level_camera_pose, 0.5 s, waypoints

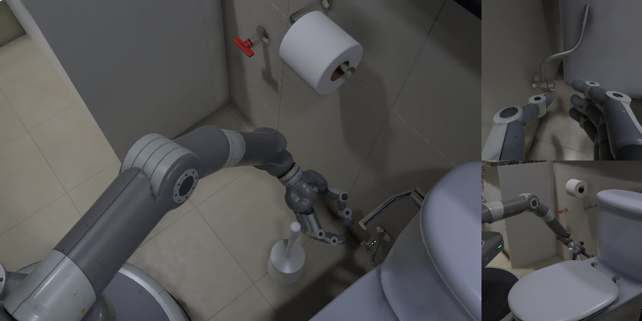R 216 1065 350, 66 53 -54, -67 8 -74, 32, tips 0 -29 176, 30 26 178, 0 26 178, -30 26 178. Camera 1297, -3 89 45, 100 3 0
R554766338566553446433508426032t500500500i500500500m500500500r500500500

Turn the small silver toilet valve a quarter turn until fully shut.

R552766340566553446433508426032
